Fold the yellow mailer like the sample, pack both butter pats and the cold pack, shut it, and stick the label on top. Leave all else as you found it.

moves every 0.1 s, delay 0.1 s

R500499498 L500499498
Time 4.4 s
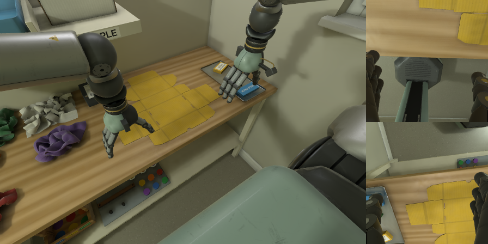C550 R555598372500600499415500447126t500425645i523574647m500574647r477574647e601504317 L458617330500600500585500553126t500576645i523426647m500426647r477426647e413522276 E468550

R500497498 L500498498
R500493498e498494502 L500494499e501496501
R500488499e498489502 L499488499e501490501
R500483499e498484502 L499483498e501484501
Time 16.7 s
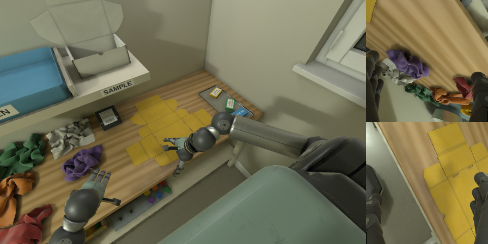C550 R492664339452585520482468593126t500425645i523574647m500574647r477574647e600608311 L419665302464584540470530410126t500576645i523426647m500426647r477426647e401624198 E468550

B503479502
B505468503
B506458504
B508450504
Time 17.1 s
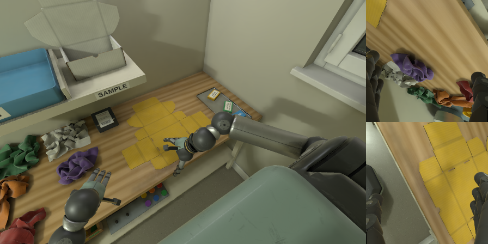C550 R493664340452585520482468593126t500425645i523574647m500574647r477574647e600608311 L419665303465584540470531410126t500576645i523426647m500426647r477426647e401624198 E468550

L503499501 B508444505
B509441505
B509438506
B510436506
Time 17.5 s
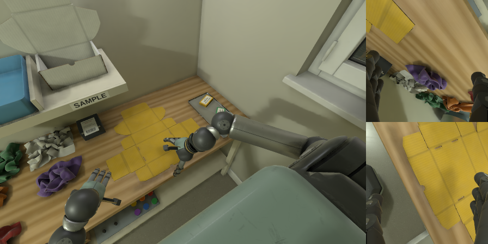C550 R492664340452585520482468593126t500425645i523574647m500574647r477574647e598608309 L419665302464584540470530410126t500576645i523426647m500426647r477426647e398624196 E468550

R500499499 B509438506
B508443505
B508448504
R498498497500500500500 B507454504
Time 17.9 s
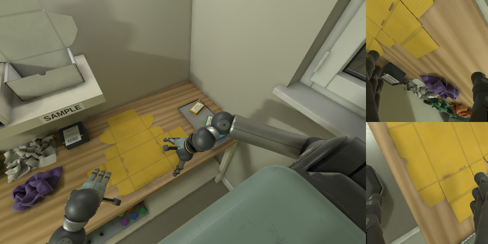C550 R491664339451585519482469593126t500425645i523574647m500574647r477574647e597608308 L418665302464584540470530409126t500576645i523426647m500426647r477426647e398624196 E468550

B506462504
R498499497 B504470503
B503480502
B501491501
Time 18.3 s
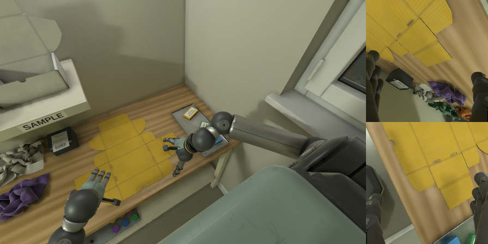C550 R491664339451585519482469593126t500425645i523574647m500574647r477574647e598608310 L418665301464584540470530409126t500576645i523426647m500426647r477426647e399624197 E468550

hold
hold
hold
hold
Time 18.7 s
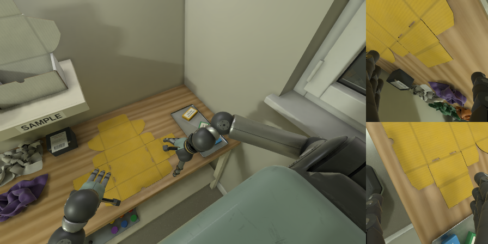C550 R492664339451585519482469593126t500425645i523574647m500574647r477574647e601608311 L419665302464584540470530410126t500576645i523426647m500426647r477426647e401624199 E468550

hold
hold
hold
hold
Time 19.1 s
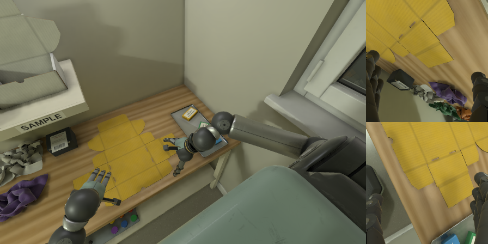C550 R492664339451585519482469593126t500425645i523574647m500574647r477574647e600608311 L419665302464584540470530409126t500576645i523426647m500426647r477426647e401624198 E468550

hold
E505501
E526506
E557513
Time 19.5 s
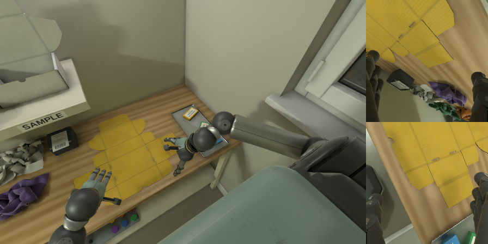C550 R493664340452585520483469594126t500425645i523574647m500574647r477574647e602608310 L420665303465584540469530410126t500576645i523426647m500426647r477426647e401624200 E469550

E590520
E611525
E616526
E601523
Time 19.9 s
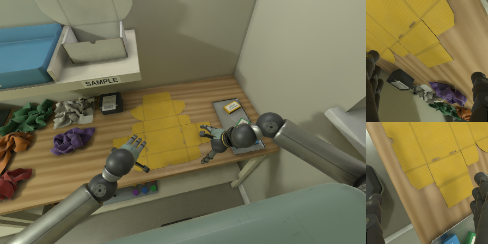C555 R534663337462585536519469593126t500425645i523574647m500574647r477574647e623606269 L452664330482584551438530428126t500576645i523426647m500426647r477426647e396622241 E491555

E571516
hold
hold
hold
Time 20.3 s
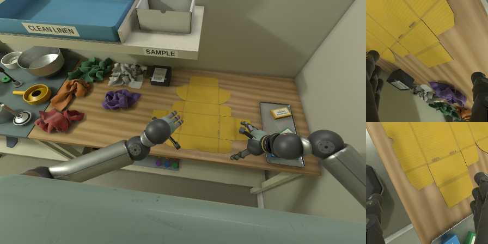C559 R563661324475585546546469583126t500425645i523574647m500574647r477574647e629605233 L483663342498584554419530449126t500576645i523426647m500426647r477426647e403621273 E508559

hold
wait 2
R500500501500501500500 L500500501
R501504513498506503500t500503500i500496500m500496500r500496500 L502505513t500496500i500504500m500504500r500504500
R503509528497511507500t500507500i500493500m500493500r500493500 L503512528t500493500i500507500m500507500r500507500
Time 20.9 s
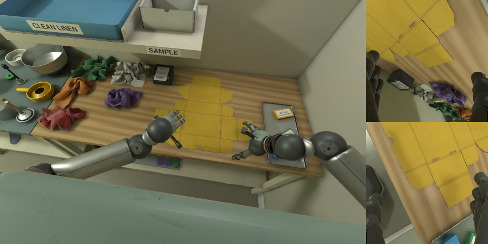C559 R564661324476585546547469583126t500425645i523574647m500574647r477574647e629605232 L484663342499584554419530450126t500576645i523426647m500426647r477426647e404621274 E508559

R505514541495517509500t500510500i500491500m500491500r500491500 L505517540t500490500i500510500m500510500r500510500
R506517549494521511500t500510500i500490500m500490500r500490500 L506520549t500489500i500510500m500510500r500510500
R505517551494522512500t500509500i500490500m500490500r500490500 L506521552t500491500i500510500m500510500r500510500
R506517552494523512500t500507499i500489499m500489499r500489499 L506522554t500493500i500510500m500510500r500510500
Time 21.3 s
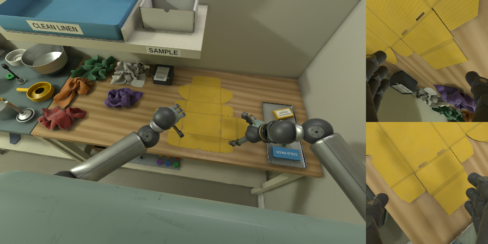C559 R566667340475585546568482571111t500434646i523563647m500563647r477563647e620612242 L486670359498585553419530450111t500566645i523437647m500437647r477437647e418629271 E508559

R506516552494523512500t500506499i500489499m500489499r500489499 L506521552t500494500i500511500m500511500r500511500
R505517552494523512500t500506500i500489500m500489500r500489500 L506520553t500494500i500504500m500504500r500504500
R505517552494523512500t500507500i500490500m500490500r500490500 L506520553t500493500i500504500m500504500r500504500
R506516549495521511500t500508499i500489500m500489500r500489500 L506520550t500492499i500504500m500504500r500504500
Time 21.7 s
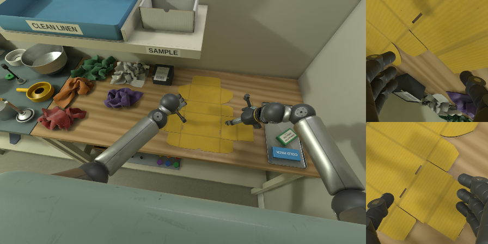C559 R569676364475585546590503543090t500442645i523550646m500550646r477550646e608617259 L489680382498585553419530450092t500558646i523448647m500448647r477448647e435629279 E508559

R505514543495519509500t500509500i500489500m500489500r500489500 L506517545t500501500i500502500m500502500r500502500
R504511532496515506500t500510500i500495500m500495500r500495500 L504511534t500491500i500508500m500508500r500508500
R502505517499508503500t500510500i500495500m500495500r500495500 L502504518t500500499i500501500m500501500r500501500
R500500503500503501500t500510500 Lt500497500
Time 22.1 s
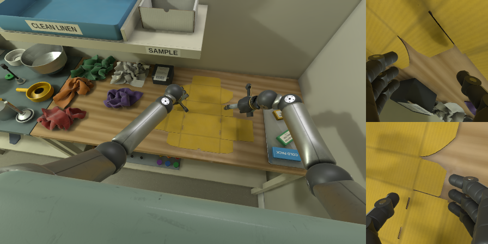C559 R571682382475586545597519516070t500451645i523538646m500538646r477538646e597615273 L491688401498585553419530450083t500553646i523452647m500452647r477452647e447623292 E508559

Rt500510500 L499498499t500493500i500502500m500502500r500502500
Rt500505500i500495500m500495500r500495500 Lt500499500i500499500m500499500r500499500
Rt500501500i500499500m500499500r500499500 L499499500
Rt500502500
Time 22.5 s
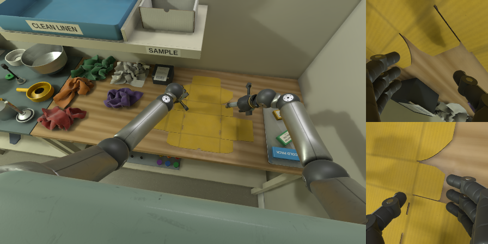C559 R572683384476585546597521513056t500461645i523535646m500535646r477535646e596615275 L492688403499584554419530450076t500548645i523454647m500454647r477454647e448622294 E508559

hold
R500498500
L499498500
hold
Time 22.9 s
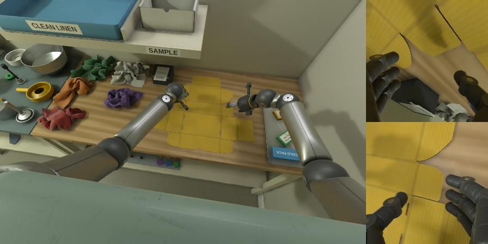C559 R572683384476585546597520514055t500462645i523535646m500535646r477535646e596615275 L492688403499584554419530450079t500549645i523452647m500452647r477452647e448622294 E508559

hold
hold
R499503500 L500502499
R498507500 L501505498
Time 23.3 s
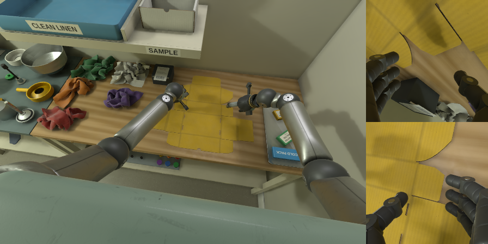C559 R572683384476585546597520514054t500463645i523535646m500535646r477535646e596615275 L492688403499584554419530450079t500549645i523452647m500452647r477452647e448622294 E508559

R498510500 L501507498
R498512501 L501508498
R498514501 L501508498
R498514501 L501508497
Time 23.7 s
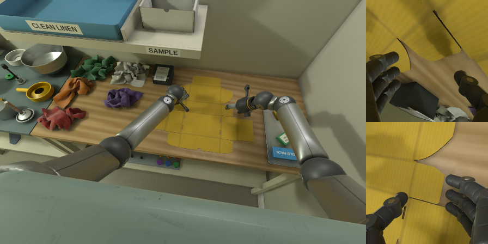C559 R571688385476585546597521514054t500463645i523535646m500535646r477535646e594615276 L492692403498584554419530450079t500549645i523452647m500452647r477452647e450621295 E508559

R499513500 L501508498
R499512500 L501508498
R499511500 L501506498
R498509500 L501506498
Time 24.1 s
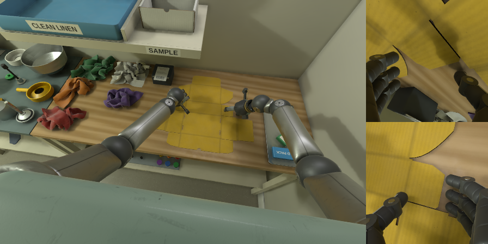C559 R571694386476585546597520514054t500463645i523535646m500535646r477535646e592615278 L493696402498584554419530450079t500550645i523452647m500452647r477452647e451621295 E508559

hold
hold
Rr500501501
R499503499
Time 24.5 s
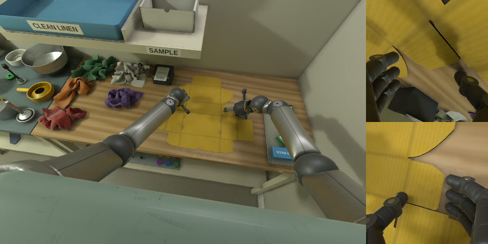C559 R571696387476585546597520514054t500463645i523535646m500535646r477534646e591614280 L493696403498584554418529450080t500550645i523452647m500452647r477452647e452620297 E508559

R498503498r500502502 L500506497
R495502497 L501504494
R492501494e502502496 L501503489
R489500490r500502501 L498502484
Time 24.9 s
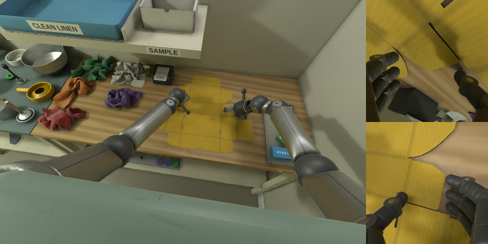C559 R570695387477586546597519513054t500463645i523535646m500535646r477536647e591615279 L494696402498584554418529450079t500549645i523452647m500452647r477452647e452621296 E508559

R487500484r500500501 L494501478500500498500t500501500
R485500476 L490501472
R485500470r500499500 L485501470t500503500
R483501467r500498500 L482501469
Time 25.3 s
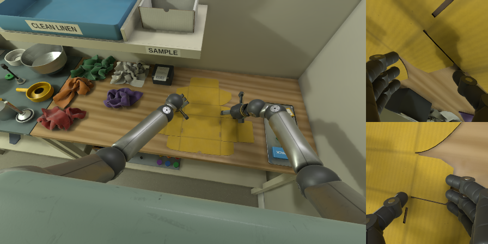C559 R565695379476585546597520514054t500463645i523535646m500535646r477537648e593618272 L492696392499584554418530451077t500547645i523452647m500452647r477452647e446626288 E508559

R482501468r500498500 L480501471t500504500
R480501471r500498500 L479501473
R478501472e501509477 L477502474t500504500
R475501472r500498499e500508478 L476502474
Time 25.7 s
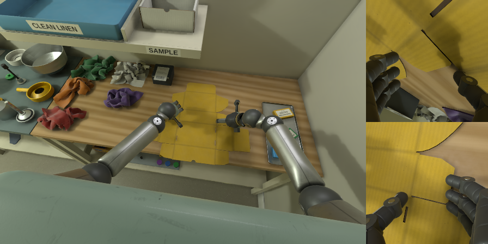C559 R557695367476585546597520514054t500463645i523535646m500535646r477536647e594624260 L484696381499584554419531451078t500548645i523452647m500452647r477452647e435630277 E508559

R475501474500501500500r500498499e497507480 L475502476t500504500
R473501475e495507481 L473502476t500505499
R473500476r500498500e495507484 L473502477
R476500478 L476502479
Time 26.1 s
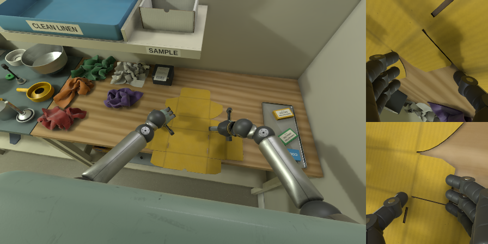C559 R546695356476585547597520513054t500463645i523535646m500535646r477535646e593628251 L474696371499584554419531451079t500549645i523452647m500452647r477452647e426632267 E508559

R480499482r500499500 L479501483
R489496490 L485498490
R498492497r500501500 L491494496t500504500
R506488502 L496489502t500502501
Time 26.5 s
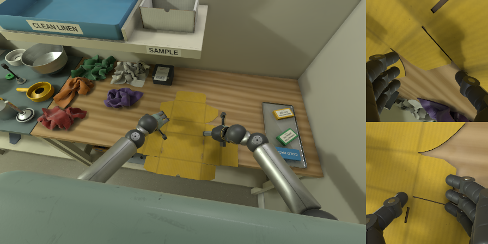C559 R540694350476585546597520513054t500463645i523535646m500535646r477534646e592629246 L467695366499584554419531451081t500552644i523452647m500452647r477452647e420632260 E508559

R508487503 L498487504t500498501
R506491502 L499490503
Lt500497500
hold
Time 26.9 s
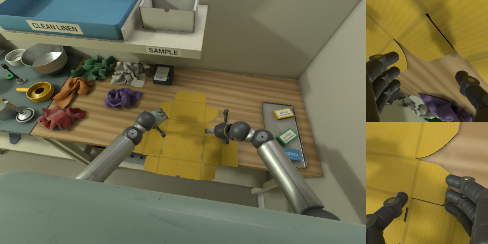C559 R542690351476585546597520513054t500463645i523535646m500535646r477534646e593629246 L465691367499584554419531451081t500551645i523452647m500452647r477452647e419632259 E508559

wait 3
R500500498
hold
L500500498
hold
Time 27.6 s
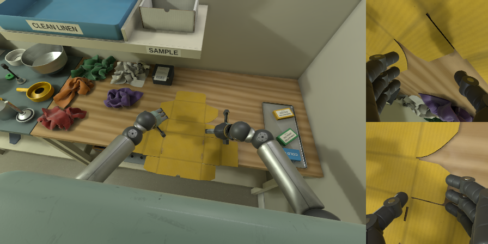C559 R542690351476585546597520513054t500463645i523535646m500535646r477534646e593629246 L466691367499584554419531451079t500550645i523452647m500452647r477452647e419632259 E508559

hold
R503498504501500502500 L505498486503503502500
R508496510502499505500 L510497470506507504500
R511495514502499508500 L513497457508510505500
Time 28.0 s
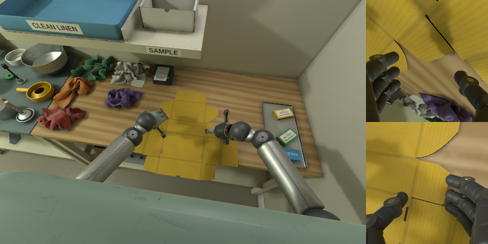C559 R543690352475585547597521513054t500463645i523535646m500535646r477534646e593629246 L466691365499584555418530452079t500550645i523452647m500452647r477452647e417631258 E508559

R513495515502500509500 L515497451509511506500e470487493
R514494516503500509500 L516498448510511506500e479490495
R515494518503499509500 L515500447510511506500e489495492
R514495518502499509500 L514503450509511507500
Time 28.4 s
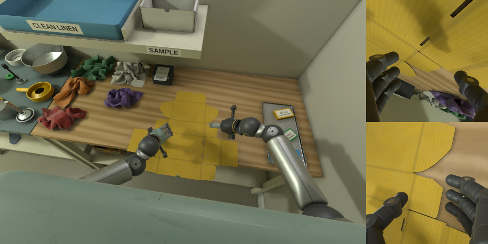C559 R548688359464579549593533515054t500463645i523535646m500535646r477534646e594628250 L473690345503576565409528471079t500550645i523452647m500452647r477452647e404626255 E508559

R513496518502500509500 L514506452509511507500
R511498518503500509500 L514509456509510506500
R509500520503499510500 L512512457508509505500
R507502520503499511500 L510513464507507504500
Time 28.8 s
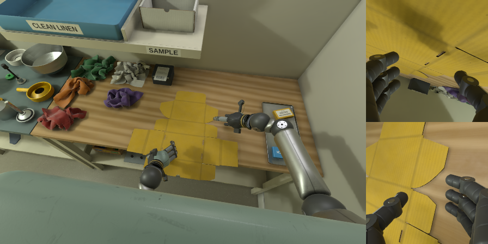C559 R553687368453572552588545517054t500463645i523535646m500535646r477534646e595625256 L479692324508567574403522490079t500550645i523452647m500452647r477452647e404626248 E508559

R505503521503499511500 L508513474505505503500
R505505521503499510500 L505515485503504502500
R504504520503500510500 L502515495
R504504518503500509500 L500515498
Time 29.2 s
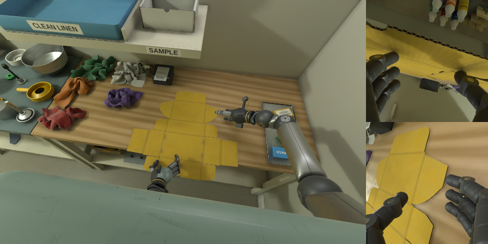C559 R556688378442561554579558521054t500463645i523535646m500535646r477534646e593621268 L483698313511561578402518500080t500550645i523452647m500452647r477452647e407628242 E508559

R502503514502500507500 L499512498
R502501506501500504500 L499506499
hold
Li500501500
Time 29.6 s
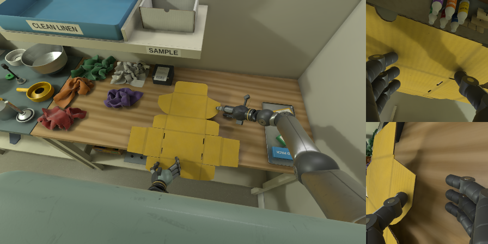C559 R557689384435552556572565523054t500463645i523535646m500535646r477534646e591613281 L483703312512561578402518501079t500550645i523451647m500452647r477452647e409628242 E508559

Rt500501499
hold
hold
R490500501t500501500 Lt500497500i500504500m500503500r500503500
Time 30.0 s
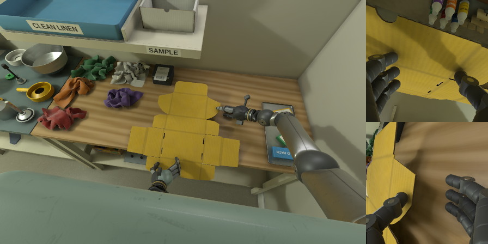C559 R557689384435552556572565523054t500463645i523535646m500535646r477534646e591613281 L483703312512561578402518501079t500550645i523451647m500452647r477452647e409629242 E508559

R480500503 Lt500493500i500507500m500506500r500506500
R473500504 Lt500490500i500510500m500504500r500504500
R470500504500500499500 L499500500t500496500i500505500m500505500r500505500
R472500503500499499500 L499496502t500498500i500505500m500505500r500505500
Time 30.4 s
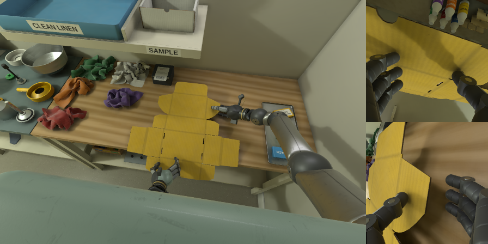C559 R549690385435552555572565523053t500464645i523535646m500535646r477534646e587615281 L483703312512561578402518501070t500545645i523454646m500457647r477457647e408628242 E508559

R479499502501498499500 L499491504t500497500i500505500
R488499500 L501482510501501500500t500495500i500505500m500503500r500503500
R495499499500499499500 L503476516502503499500i500505500e489495514
L505478527504506497500t500491499i500505500m500506499r500506499
